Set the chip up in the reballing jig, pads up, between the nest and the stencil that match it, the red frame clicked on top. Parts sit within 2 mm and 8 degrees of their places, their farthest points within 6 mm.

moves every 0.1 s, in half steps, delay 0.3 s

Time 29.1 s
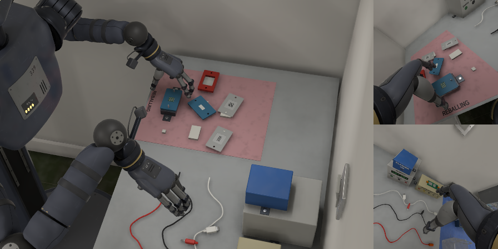C552 R471817443500600500591500458096t515488623i521606624m504606625r487607622l472604602e400792392 L469870571498600492403500525096t515512623i524394624m506394625r490460566l479461560e375837613

L546500497502506500500i500511500m500512500
L566500496504510498500t500492500i500505500m500511500
L582500497504512498500t500499498i500504500m500505500
L590498497504514498500t500499498m500504500
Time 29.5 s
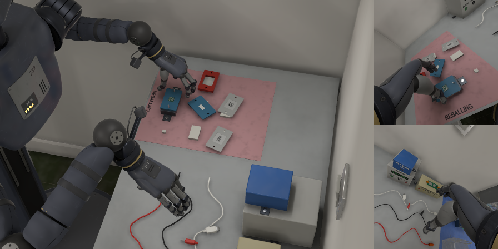C552 R471817443500600500591500458096t515488623i521606624m504606625r487607622l472604602e400792392 L475870570498600492404500528073t515498626i524412626m506408625r490460566l479461560e382838615

L592498495504514498500t500502500i500503500
L594498495504514496500t500495501i500504500m500505500r500500499l500500499
L594498495504514496500t500499500i499500500m501500500r500500501l500501500
L588502495504512496500t500495500i500501500m500501500r499500500l500500499e581494487
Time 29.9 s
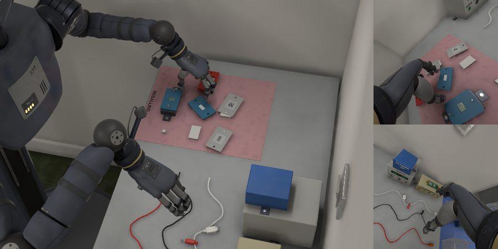C552 R471817443500600500591500458096t515488623i521606624m504606625r487607622l472604602e400792392 L493870569498600496407500537064t515495624i524416625m506415625r490460566l479461560e403838617

L576508496504510498500t500501499i500498500m500499500r500500501l500500501e567498482
L558518497502510498500t500500499i501500500m500501500
L534526498502508496500t500499500i500499500m500499500
L514528499
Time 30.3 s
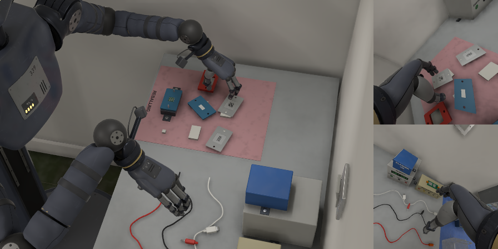C552 R471817443500600500591500458096t515488623i521606624m504606625r487607622l472604602e400792392 L512870569500600499411500545059t515491625i524417625m506417625r490460566l478461559e421837615

L504522500500502498500
L500514500
L500508498
hold
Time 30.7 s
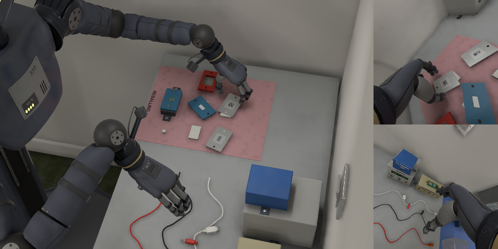C552 R471817443500600500591500458096t515488623i521606624m504606625r487607622l472604602e400792392 L517876568501600500413501549059t515490625i524417625m506416625r490460566l478461560e424838613

L498502500
hold
hold
L500498500
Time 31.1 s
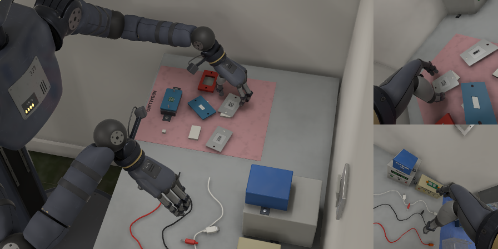C552 R471817443500600500591500458096t515488623i521606624m504606625r487607622l472604602e400792392 L517877568502600499413502549059t515490625i524417625m506416625r490460566l478461560e424838613

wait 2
L500502498
L498506494
L496516492
L495522490
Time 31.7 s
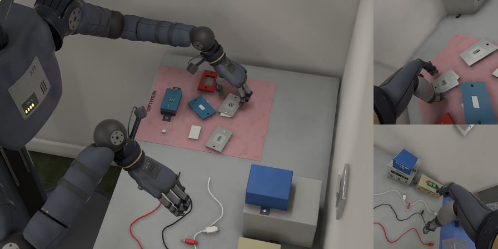C552 R471817443500600500591500458096t515488623i521606624m504606625r487607622l472604602e400792392 L517877568502600499413502549059t515490625i524417625m506416625r490460566l478461560e424838613

L498524492
L500520496
L500514498
L500508500
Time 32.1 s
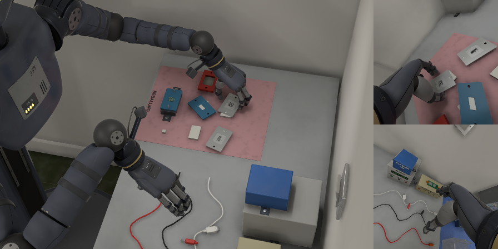C552 R471817443500600500591500458096t515488623i521606624m504606625r487607622l472604602e400792392 L516881566501600499413502549059t515490625i524417625m506416625r490460566l478461560e423839611

L500506500
hold
hold
Lt500496500i500505500m500505500
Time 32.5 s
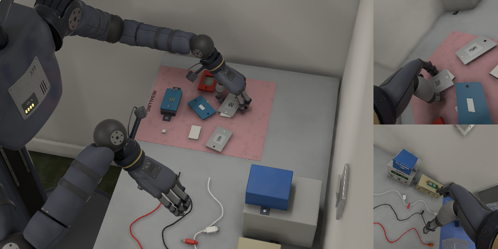C552 R471817443500600500591500458096t515488623i521606624m504606625r487607622l472604602e400792392 L516883566502600499413502549059t515490625i524417625m506416625r490460566l478461560e423840611

L498500502
Lt500495500i500505500m500505500
L500500500i500505500m500505500
Lt500496500i500505500m500505500
Lt500500499i500501500m500501500
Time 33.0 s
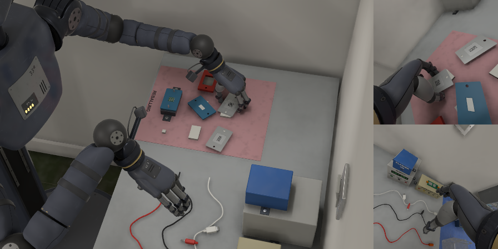C552 R471817443500600500591500458096t515488623i521606624m504606625r487607622l472604602e400792392 L516883566501600499413501549052t515488625i524422626m506421625r490460566l478461560e422840611

Lt500495500i500501500m500501500r500500499l501500499
Lt501490499i499503499m500503499r500500497l501500497
Lt501487499i499505499m500505499
Lr500500497l501500497
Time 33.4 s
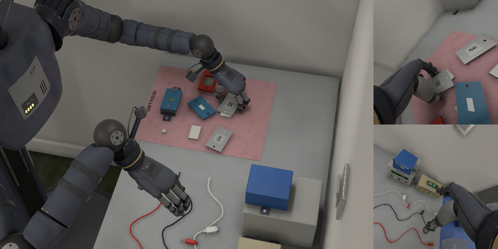C552 R471817443500600500591500458096t515488623i521606624m504606625r487607622l472604602e400792392 L516883566501600499413502549051t515489624i524423626m506423626r490460566l479461560e422840611

Lt501487499i500507500m500506499r500500497l501500497
Lr500500497
Li500507499r500500497l500500498
L500498500r500500497l500500498
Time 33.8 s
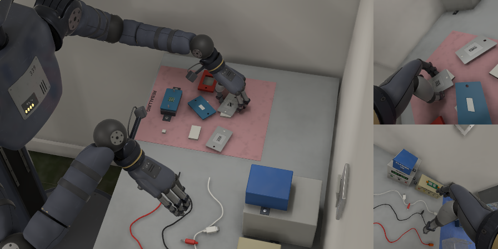C552 R471817443500600500591500458096t515488623i521606624m504606625r487607622l472604602e400792392 L516883566501600499413502549049t515487624i523423625m507423625r490460562l479461556e422840611

L500490500
L500480500r500499498l500499498
L498460500500498500500
L490444501500496500500
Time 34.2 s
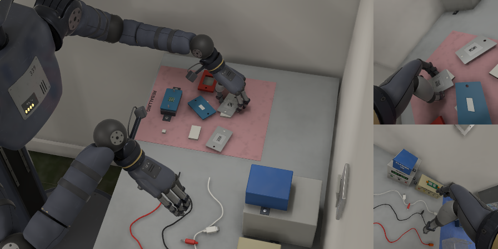C552 R471817443500600500591500458096t515488623i521606624m504606625r487607622l472604602e400792392 L516882566501600499413502549048t515487624i524424625m507423625r491460559l479461553e422840611

L466444504500492500500r499499499l500499499
L442454505500488500500
L422474507500486500500
L414490507500486502500r500499499l500499499
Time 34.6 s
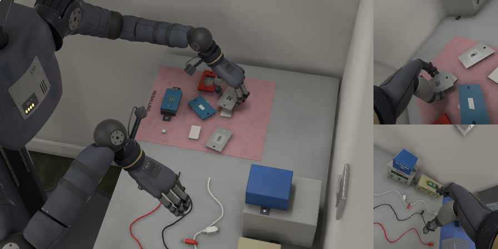C552 R471817443500600500591500458096t515488623i521606624m504606625r487607622l472604602e400792392 L512871567502600499411502545048t515487624i524424625m507423625r490459557l479459552e421838614

L410500509500486502500e414510501
L412500509500486500500
L412500507500486500500
L412500507500488502500
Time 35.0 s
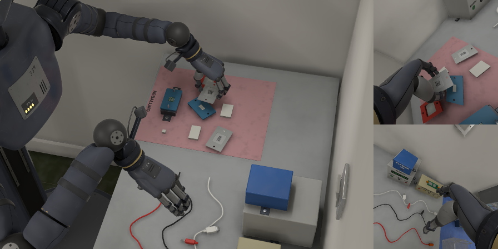C552 R471817443500600500591500458096t515488623i521606624m504606625r487607622l472604602e400792392 L496869568502600500407502537048t515487624i524424625m507423625r490458556l478458551e405839617

L418504507500488502500
L428508506502490502500
L446514505502492500500
L464520504500494500500
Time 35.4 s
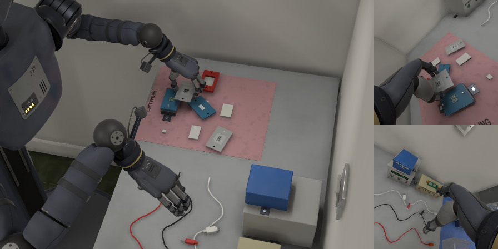C552 R471817443500600500591500458096t515488623i521606624m504606625r487607622l472604602e400792392 L477869570502600499404502528048t515487624i524424625m507423625r490458556l478458551e385839615

L482520501
L496516500
L502512500
hold
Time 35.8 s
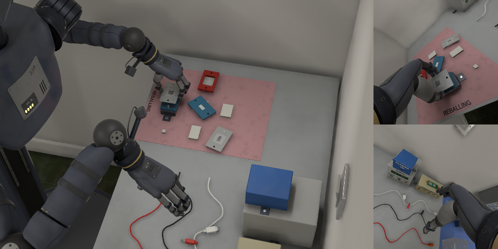C552 R471817443500600500591500458096t515488623i521606624m504606625r487607622l472604602e400792392 L469873571502600500403502523048t515487624i524424625m507423625r490458556l478458551e374837612

L500500500
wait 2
L500500500500498500500
hold
L500500500500500500500
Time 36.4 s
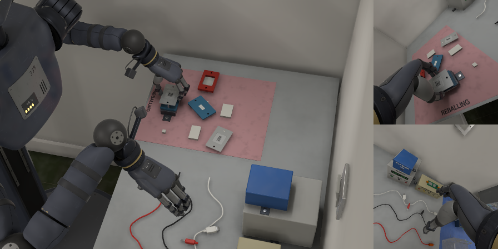C552 R471817443500600500591500458096t515488623i521606624m504606625r487607622l472604602e400792392 L469874571502600500403501523048t515487624i524424625m507423625r490458556l478458551e374838612

L500500498
L500502496504498500500
L502504494508496500500
L502506494508498502500
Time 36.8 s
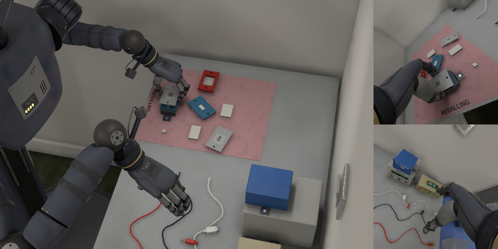C552 R471817443500600500591500458096t515488623i521606624m504606625r487607622l472604602e400792392 L469874571502600500403501523048t515487624i524424625m507423625r490458556l478458551e374838611

L502506496
L500508498502500500500
L500510500
L498512500
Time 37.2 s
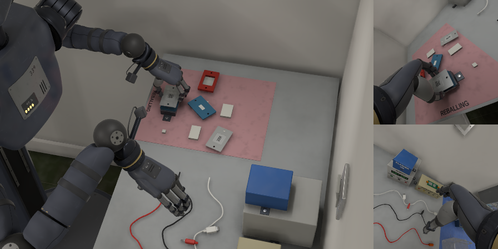C552 R471817443500600500591500458096t515488623i521606624m504606625r487607622l472604602e400792392 L469875570501600505402500521048t515487624i524424625m507423625r490458556l478458551e375840609

L500512500
L500512500
L500508500
hold
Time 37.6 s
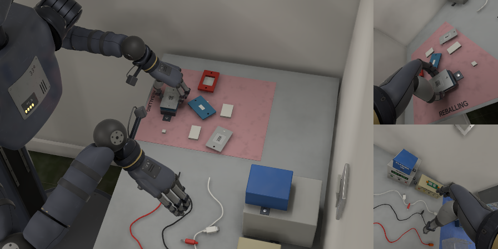C552 R471817443500600500591500458096t515488623i521606624m504606625r487607622l472604602e400792392 L469878570501600505402500521048t515487624i524424625m507423625r490458556l478458551e374840609

hold
L500504500t501494500i500503500m500503499
Lt501500500i500501500m500501500
L500504500t500501500i500498500m500498500
Lt500502500i500497500m500497500
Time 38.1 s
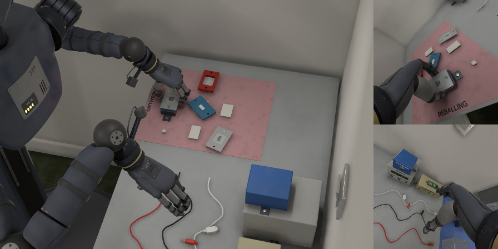C552 R471817443500600500591500458096t515488623i521606624m504606625r487607622l472604602e400792392 L469878570501600505402500521048t515487624i524424625m507423625r490458556l478458551e374840608

Lt500503500i500496500m500496500
Lt500504500i500494500m500494500r500501502l500501501
Lt500502500r500503503l501503503
L500498500t500499500r500501506l500501504
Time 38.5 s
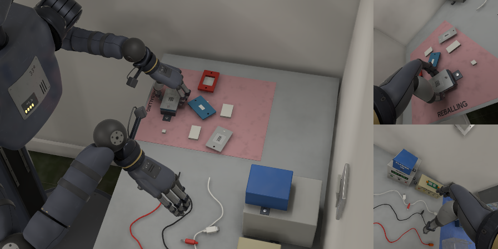C552 R471817443500600500591500458096t515488623i521606624m504606625r487607622l472604602e400792392 L469879570501600505402500521054t515490625i524421625m507420625r490458556l478458551e374840608

L500488500r500500504l500501503
L502476502r500501503l500501505
L511460509r500500502
L525450521498502500500r500500502l501500504
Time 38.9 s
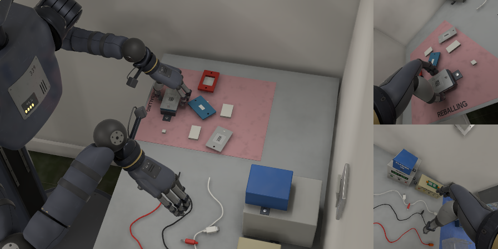C552 R471817443500600500591500458096t515488623i521606624m504606625r487607622l472604602e400792392 L469879570501600505402500521060t515491625i524416625m507416625r490460561l478460554e374840608

L550462539498504500500r500500502
L573482558496504500500r500500502
L586494567496504500500r500500502
L584498567496506500500
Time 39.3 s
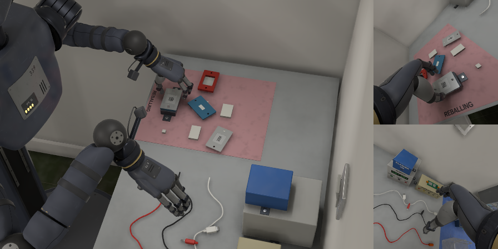C552 R471817443500600500591500458096t515488623i521606624m504606625r487607622l472604602e400792392 L473870573502600504403501522059t515490625i524416625m507416625r490460564l479461559e381838614

L576502560
L565508552498504498500
L546518537
L527526522498502500500
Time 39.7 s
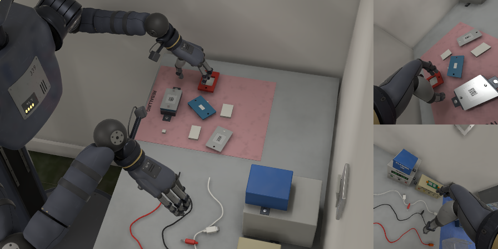C552 R471817443500600500591500458096t515488623i521606624m504606625r487607622l472604602e400792392 L491869586501600501403500526059t515490625i524416625m507416625r490460566l479461560e395835621

L511526509
L502518502
L498510500
L498506500
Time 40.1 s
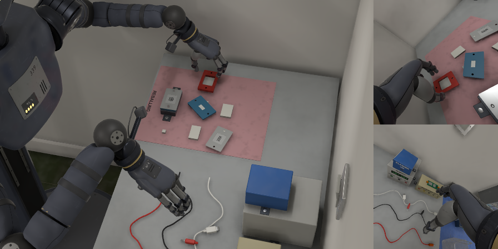C552 R471817443500600500591500458096t515488623i521606624m504606625r487607622l472604602e400792392 L499873593501600500404501528059t515490625i524416625m507416625r490460566l479461560e400834622

hold
hold
hold
L500502496
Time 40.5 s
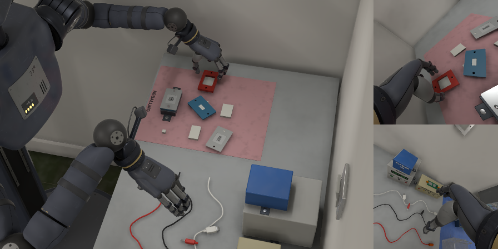C552 R471817443500600500591500458096t515488623i521606624m504606625r487607622l472604602e400792392 L499875593501600500404501528059t515490625i524416625m507416625r490460566l479461560e399834622

L500508494
L499516490
L497522490
L498522492
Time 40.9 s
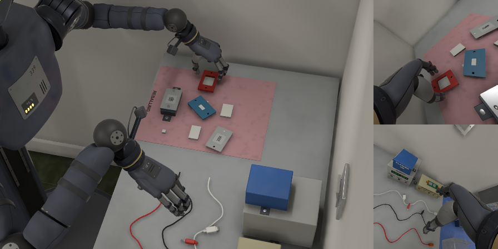C552 R471817443500600500591500458096t515488623i521606624m504606625r487607622l472604602e400792392 L499876593501600500404501528059t515490625i524416625m507416625r490460566l479461560e399835621

L500520496
L500514498
L500510500t500496500i500504500m499504500
Lt500495500i500505500m499505500
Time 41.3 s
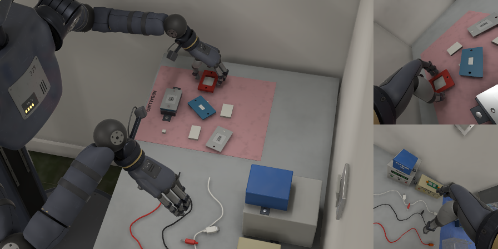C552 R471817443500600500591500458096t515488623i521606624m504606625r487607622l472604602e400792392 L499881591501600500404501528059t515490625i524416625m507416625r490460566l479461560e399836620

L500502500i500505500m500505500
Lt500496500i500505500m500505500
Lt500501500i499500500m500505500
Lt500493499i499503500m500503499r500500499l500500499
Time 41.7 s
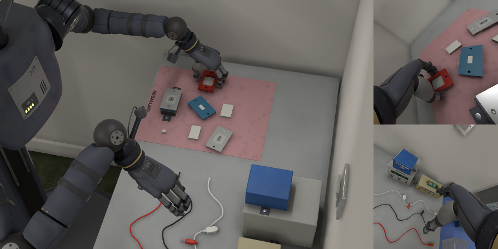C552 R471817443500600500591500458096t515488623i521606624m504606625r487607622l472604602e400792392 L499882591501600500404501528051t515487625i524421625m506420626r490460566l479461560e399837619

Lt501483497i499507499m500506498r500500497l500500497
Lt501475495i499511498m500509497
L500490500t501477496m500510497r500500497l501500497
L500476500t501477496i499513498m500512497r500500497l501499498
L496452496r500500497l501499498
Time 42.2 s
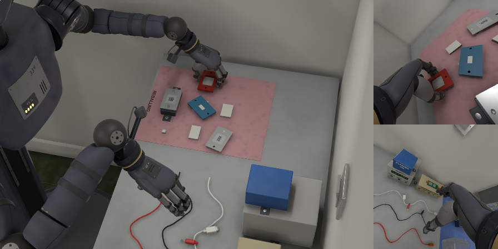C552 R471817443500600500591500458096t515488623i521606624m504606625r487607622l472604602e400792392 L499882591501600500404501528048t515485624i524422625m506422625r490460563l479461557e399837619

L483438489t502476495r500500497l500500498
L458446472500498500500
L433466456500496500500r500499497l500500498
L419484445500496500500
